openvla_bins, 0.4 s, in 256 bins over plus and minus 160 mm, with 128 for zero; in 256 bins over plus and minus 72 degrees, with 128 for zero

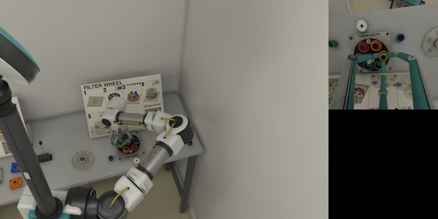R -229 174 1779, -4 64 76, -95 -27 18, 21, tips 0 -16 199, 16 9 199, -14 9 199. Base. Camera 1531, 4 -64 -76

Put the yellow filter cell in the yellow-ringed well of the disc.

128 131 131 128 128 128 9 128 128 128 128 127 128 129 128 127 128 128 128
